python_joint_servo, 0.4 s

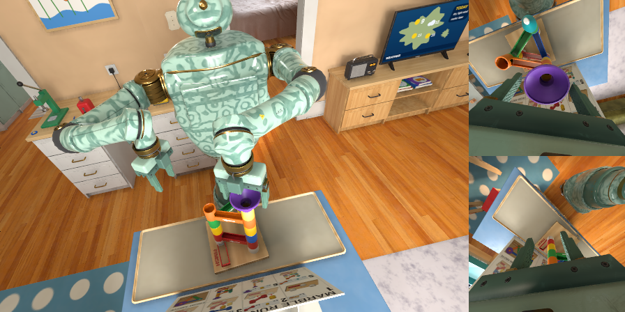R joints 87 54 -69 123 -135 133 143, 383 -231 300, 1 0 -100, -84 55 -1, 53. L joints 103 1 -89 59 137 -118 67, 530 -8 323, 1 1 -100, 51 86 2, 95. Torso joints 408. Base. Camera 883 -35 814, -72 4 -69, 18 98 -13
right.servo_j([1.513, 0.939, -1.205, 2.138, -2.358, 2.316, 2.493])
right.gripper.move(0.053)
left.servo_j([1.806, 0.017, -1.560, 1.029, 2.387, -2.062, 1.175])
left.gripper.move(0.095)
torso.move(0.408)
base.move(0.000, 0.000, 0.000)

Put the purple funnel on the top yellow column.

right.servo_j([1.513, 0.938, -1.205, 2.139, -2.358, 2.317, 2.495])
left.servo_j([1.884, 0.086, -1.561, 1.142, 2.488, -2.109, 1.253])
